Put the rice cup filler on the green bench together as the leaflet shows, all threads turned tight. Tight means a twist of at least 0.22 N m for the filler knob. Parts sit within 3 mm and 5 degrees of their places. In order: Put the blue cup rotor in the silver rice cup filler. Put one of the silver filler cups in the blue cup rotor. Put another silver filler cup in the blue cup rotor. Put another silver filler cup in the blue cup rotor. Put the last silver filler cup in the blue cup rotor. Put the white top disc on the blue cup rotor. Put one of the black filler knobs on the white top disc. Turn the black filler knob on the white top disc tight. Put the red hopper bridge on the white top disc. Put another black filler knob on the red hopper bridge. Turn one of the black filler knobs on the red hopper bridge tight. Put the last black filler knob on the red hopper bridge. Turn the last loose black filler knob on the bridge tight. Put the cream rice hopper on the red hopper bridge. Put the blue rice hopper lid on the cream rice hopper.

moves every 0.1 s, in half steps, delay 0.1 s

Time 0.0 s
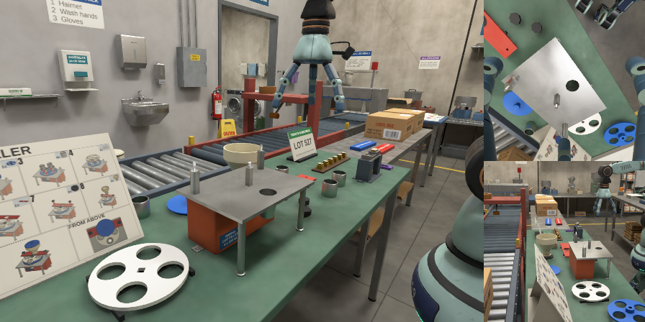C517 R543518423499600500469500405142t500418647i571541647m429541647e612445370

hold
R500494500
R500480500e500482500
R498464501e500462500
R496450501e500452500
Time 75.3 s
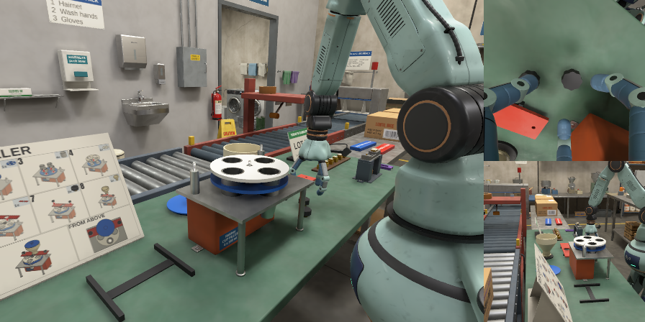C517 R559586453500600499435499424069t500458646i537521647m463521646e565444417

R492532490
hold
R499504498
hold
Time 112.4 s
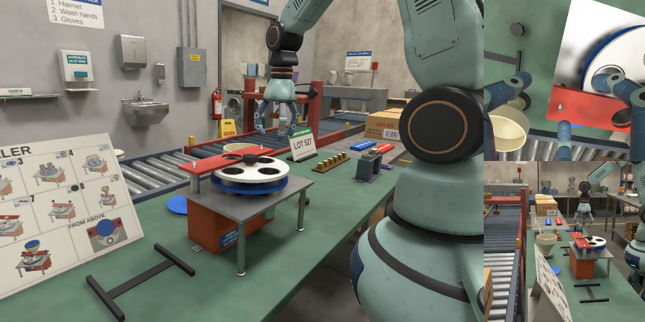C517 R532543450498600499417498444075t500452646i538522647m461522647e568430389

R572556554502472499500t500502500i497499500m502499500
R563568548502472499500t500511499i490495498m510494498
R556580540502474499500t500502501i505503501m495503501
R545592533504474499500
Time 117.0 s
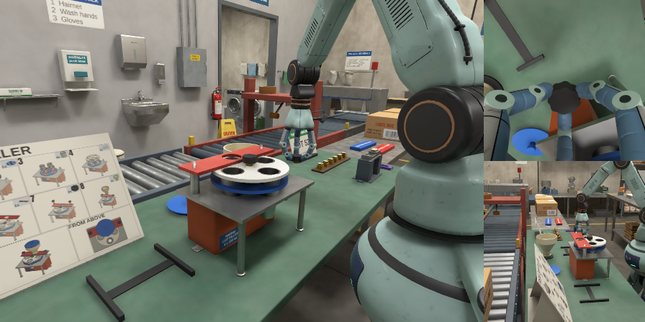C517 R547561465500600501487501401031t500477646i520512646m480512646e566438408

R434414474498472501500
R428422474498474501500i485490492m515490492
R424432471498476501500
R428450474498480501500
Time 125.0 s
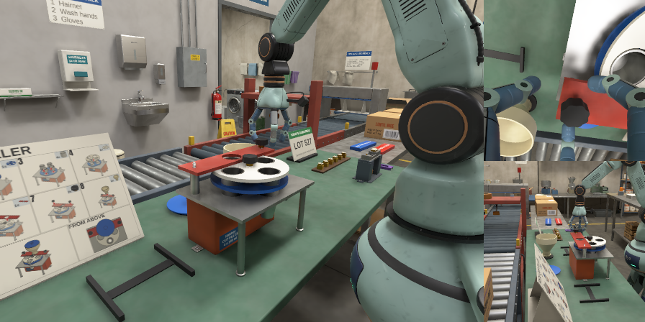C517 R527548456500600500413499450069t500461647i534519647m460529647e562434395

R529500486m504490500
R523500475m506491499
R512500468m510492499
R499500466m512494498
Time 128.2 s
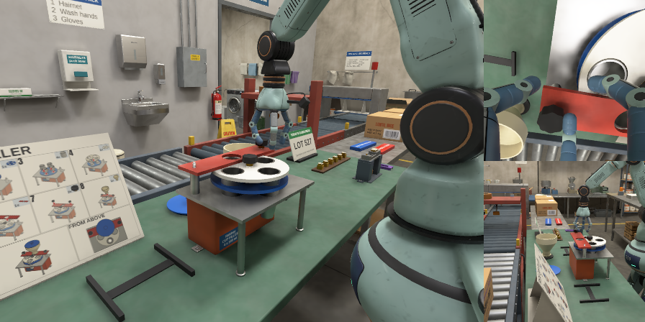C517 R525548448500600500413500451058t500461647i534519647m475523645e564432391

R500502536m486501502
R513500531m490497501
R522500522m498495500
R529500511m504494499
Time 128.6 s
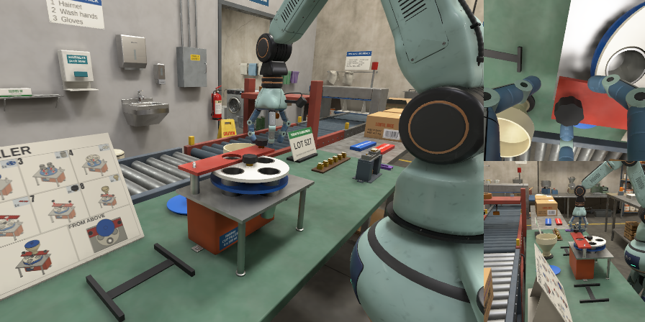C517 R525548455500600499413499451068t500461647i534519647m459526648e562434395

R532500500m506494499
R529500486m508494499
R523500475m510494498
R512500468m512496498
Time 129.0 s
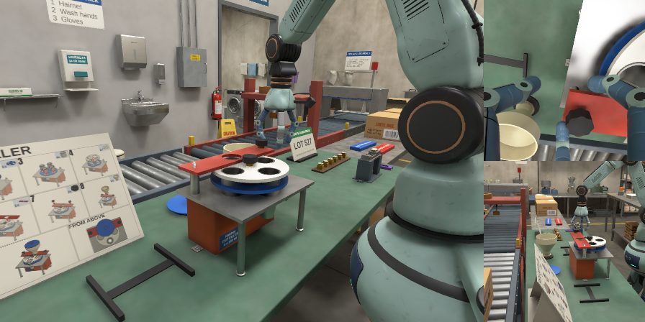C517 R532548454499600500413499451067t500461647i534519647m458520647e564433394

R498500465m512498498
R484500465m511504499
R474502473m507508501
R466504487m502511502
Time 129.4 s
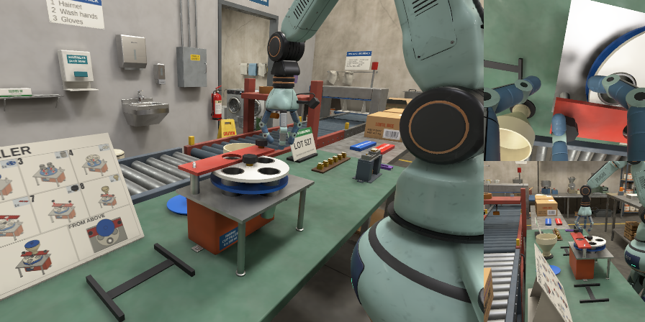C517 R531548448500600500413500451055t500461647i534519647m472509644e566431390

R465504502m496511503
R469504515m491511504
R475504526m486510504
R486504532m483506504
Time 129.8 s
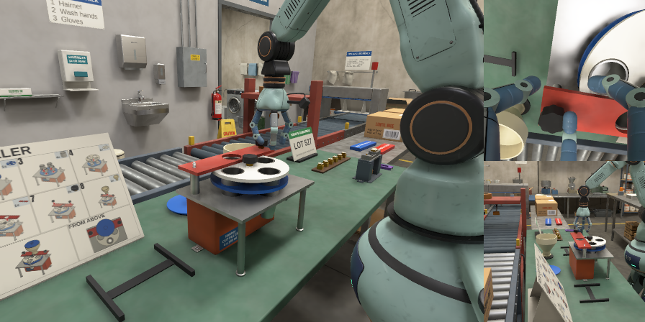C517 R525548448500600500413500451055t500461647i534519647m480522644e563432391

R498502537m482503503
R513500531m486497501
R525500523m491494500
R533500516m497494500
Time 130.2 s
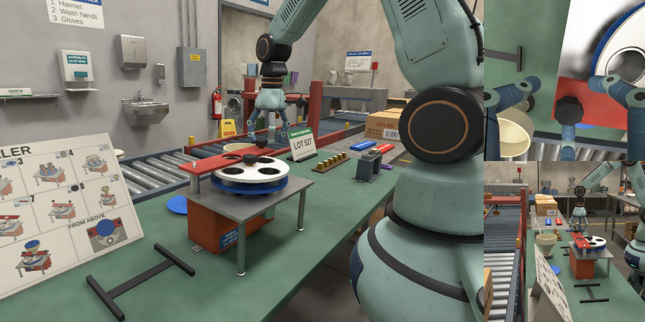C517 R526548455500600499413499450068t500461647i534519647m461527648e562434395

R527500510m501494500
R475502502m505495499
R427502498m507496499
R438502498
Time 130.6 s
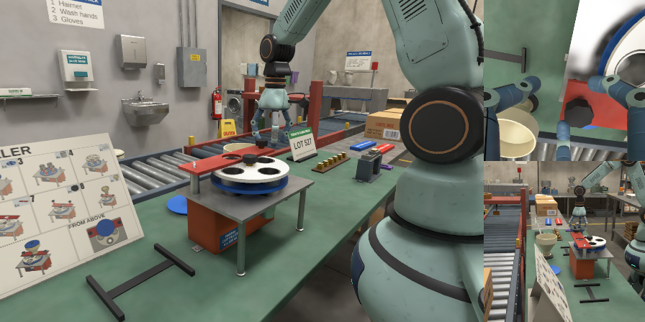C517 R525549456500600500413499451065t500461647i534519647m461521647e562434396

hold
R500500500
Rm501500500
Rt500506500i495497500m505498500
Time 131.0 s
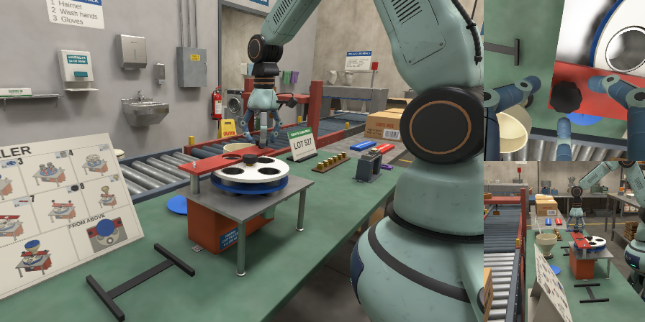C517 R520549456500600500413500451062t500461647i534519647m465519647e559436398

R501500497t500512500i489494500m511494500
R503502497t500512500
R504502499t500512500i489494500m511494500
Rt500511500i490494500m511494500
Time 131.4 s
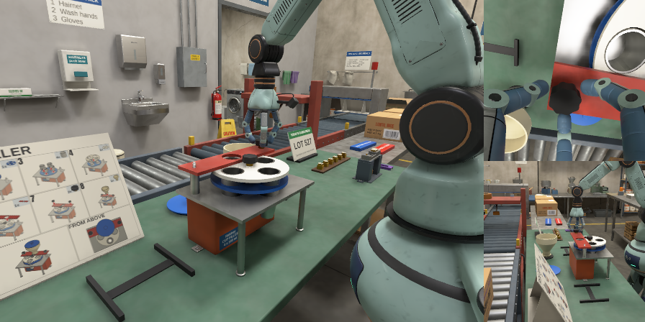C517 R520549456500600500413500451041t500472647i525514647m475515647e559435397

Rt500504498i495497498m505497498
Rt500510495i487493493m514492493
Rt500516491i479488487m521488487
R500500500500508500500t500515493i480489489m521488489
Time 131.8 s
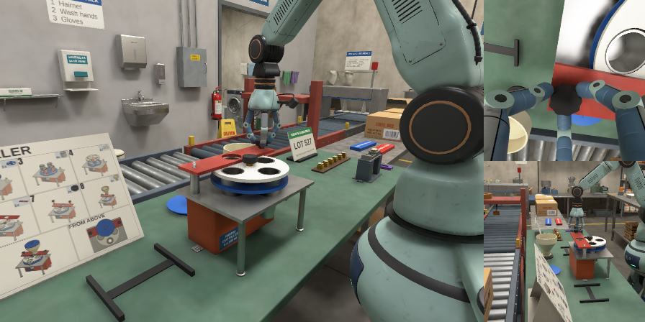C517 R520549456500600500413500451031t500477646i520511646m478512646e559435397

R500498500500544500500m520489490
R500498500500584500500i481490490m519489490
R500498500500602500500
R500498500502606499500t500517492i478489488m521487488
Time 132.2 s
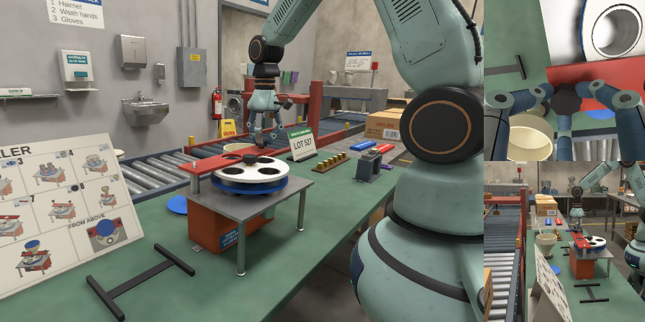C517 R520549456500600500400500491030t500478646i521511646m479512646e559436398

R500498500502606499500t500519491i475488486m524485486
R501498502501608502500t500521489i472487483m526484483
R501498502501608502500
R501498502500606500500m525484484
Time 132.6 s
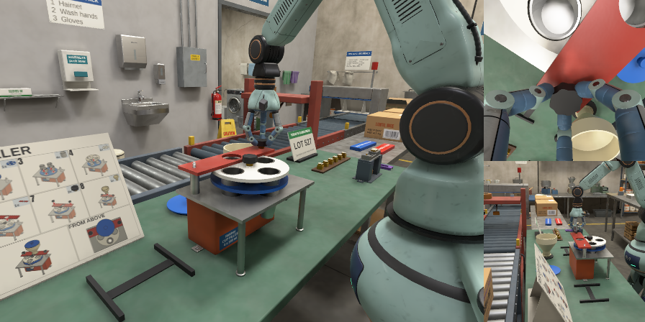C517 R520549456499600500424499565030t500478646i521510646m480512646e559435397

R501498502500608500500m525485484
R501496502502608499500
R503496503502608499500
R503498503500606500500
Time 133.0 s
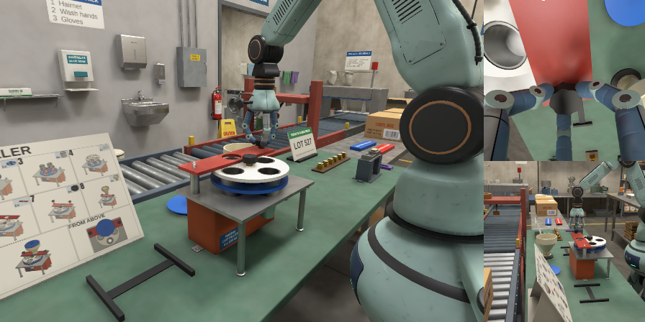C517 R519549456500600500495500600030t500478646i521510646m480511646e559435397

R503496503500606500500
R503496503502608499500
R505496502502606499500
R505496502500606500500
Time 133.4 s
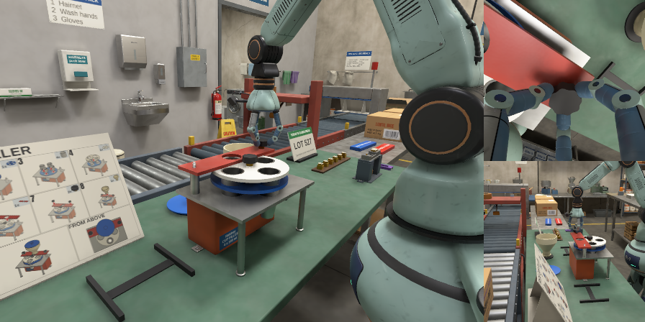C517 R519549456500600500569500573030t500477646i521510646m480510646e559435397

R505496502500608500500
R505496502502608499500
R504496501502606499500
R504496501500606500500
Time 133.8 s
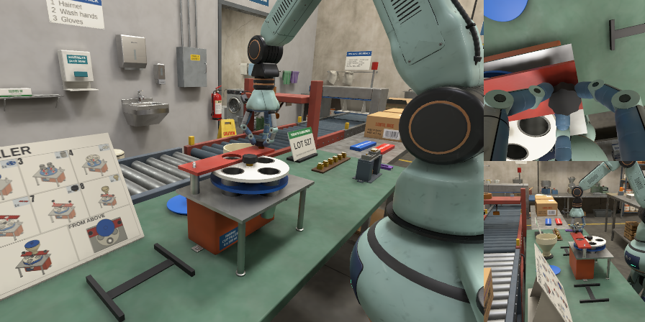C517 R519550456500600500600500500030t500477646i520510646m479510646e559436397

R504496501499606498500m526488484
R506496500499600498500
R506496500500564500500
hold
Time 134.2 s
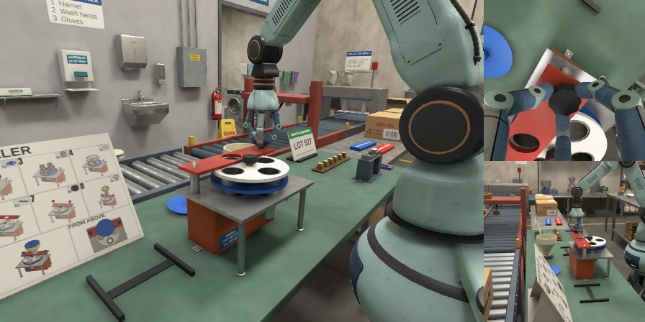C517 R519550456500600500574500433030t500477646i520511646m479510646e559436398

R504496499
hold
Rt500517492i480489489m521491489
Rt500506498i493496497m508497497
R504494499t500499500i501500500m499500500
Rt500497500i503502500m497501500
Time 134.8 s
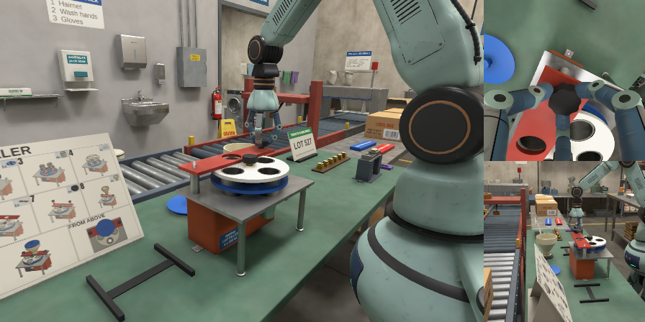C517 R519549456500600500571500430031t500476646i520511646m478510646e559436398

R504496499t500496500i504503500m496502500
Rt500493500i508505500m494506500
Rt500492500i506504501
Rt500495500m497504500
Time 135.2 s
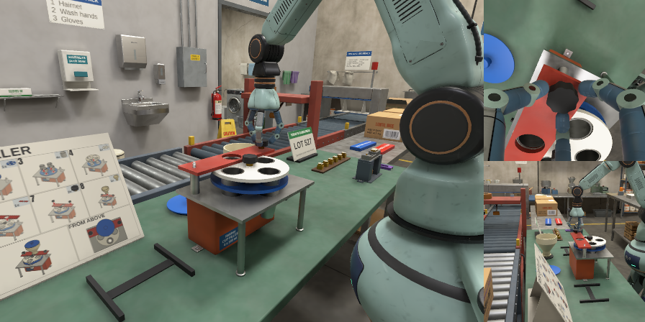C517 R520549456500600500572500430044t500470646i526514646m473514646e559435397

Rt500499500
Ri501501500
R500500500500494500500
R500500500500460500500
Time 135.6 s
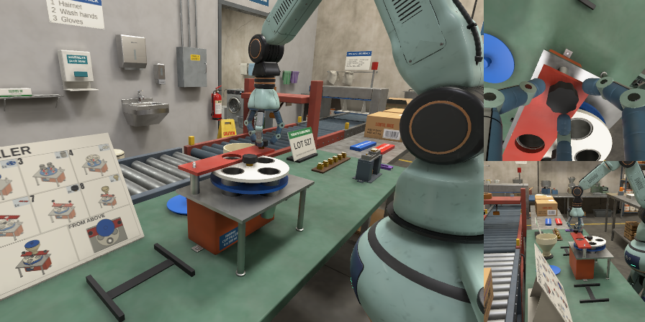C517 R520549456500600500572500431050t500467646i528516647m471516646e559435397

R500500500500422500500
R500500500500404500500
R500500500500402500500
R500500500500402500500
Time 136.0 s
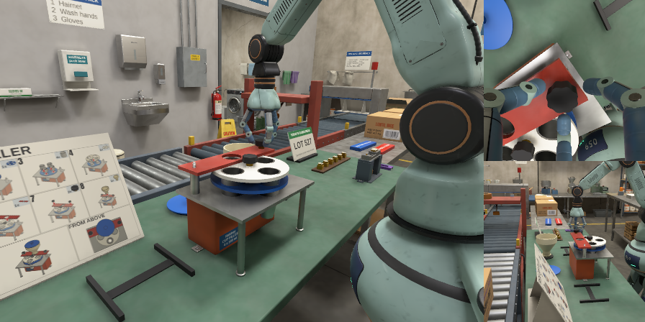C517 R520549456500600500598500481050t500467646i529516647m471516646e559435397

R500500500500402500500
R500500500500402500500
R500500500500402500500
R500500500499400498500
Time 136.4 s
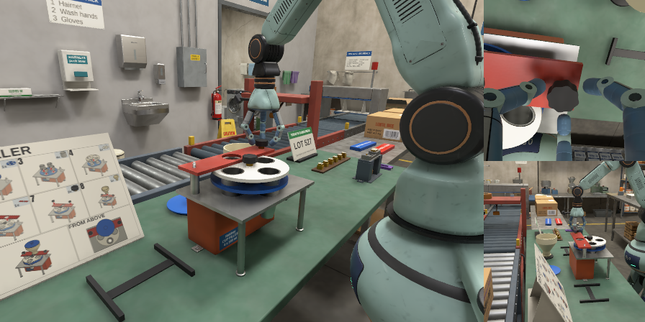C517 R520549456500600501586500552050t500467646i529516647m471516646e559435397

R500500500499402498500
R500500500498402501500
R500500500498402501500
R500500500500404500500
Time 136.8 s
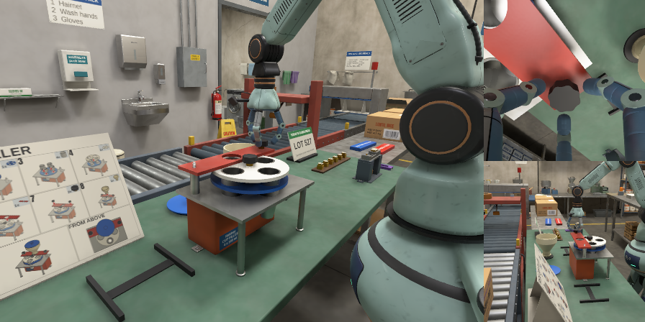C517 R520549456500600500528500596050t500467646i529516647m471516646e559435397

R500500500500402500500
R500500500500402500500
R500500500500408500500
R500500500499442498500
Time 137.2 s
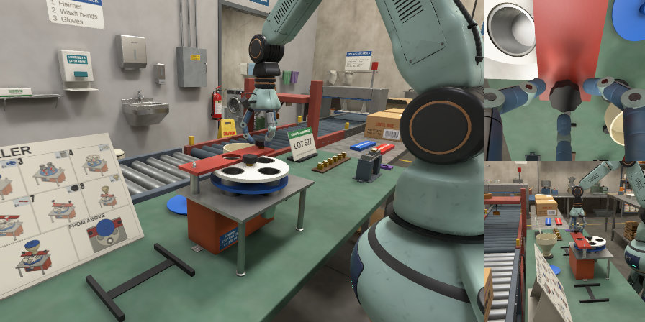C517 R520549456499600501456499590050t500467646i529516647m471516646e559435397

hold
R500500500500498500500
hold
hold
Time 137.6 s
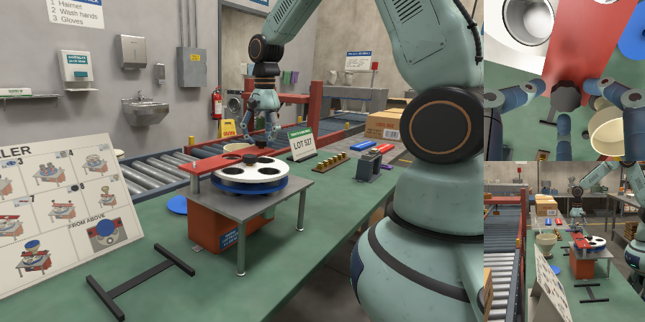C517 R520549456500600501442499581050t500467646i529516647m471516646e559435397

R497502499t500505500i495497500m505498500
Rt500511500i490494500m510495500
R497502499t500511500i490494500
Rt500510500i491495500m510494500
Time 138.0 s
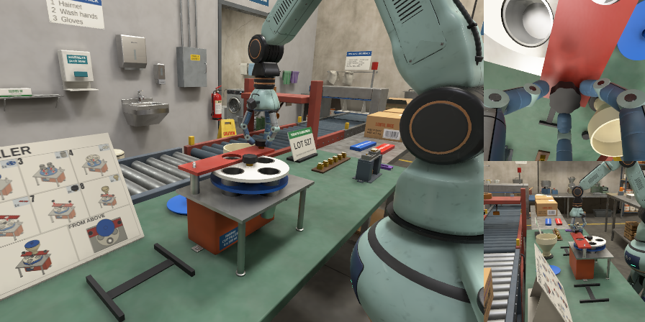C517 R520549456500600501442499581037t500474646i523513647m477514646e559435397

Rt500504498i494497497m505497498
Rt500510495i486492492m513493493
Rt500517491i478487486m521488487
R500500500500506500500t500518491i477486486m522487486
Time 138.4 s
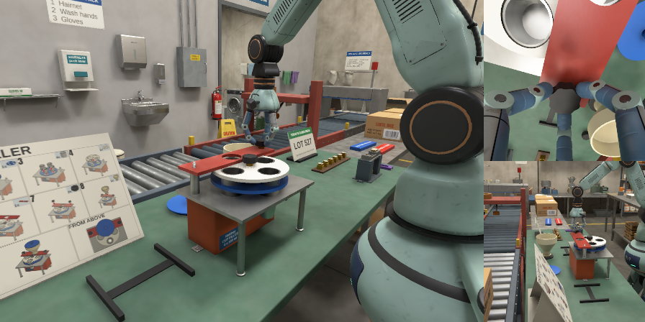C517 R519549456500600501442499581031t500477646i520512646m479512646e559435397

R500498500500540500500i478487487
R500498500500578500500t500515493i480490489m519489489
R500498500500594500500t500513494i481492490m516489491
R500498500500598500500t500515493i479491489m517488490
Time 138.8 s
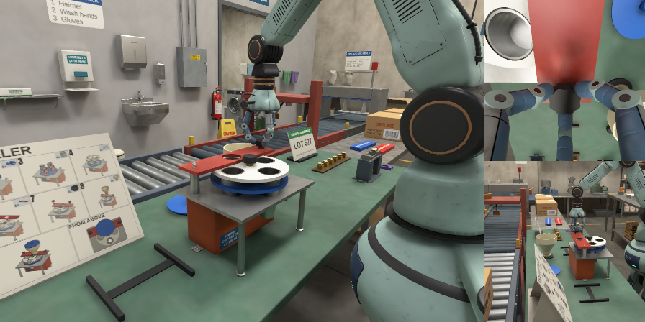C517 R519549456500600500477500597030t500477646i521510646m481512645e559435397

R500498500501600502500t500517492i476489487m520486488
R500498500503598501500t500519490i474488484m523485485
R500498500502598499500
R500498500500598500500i473489484
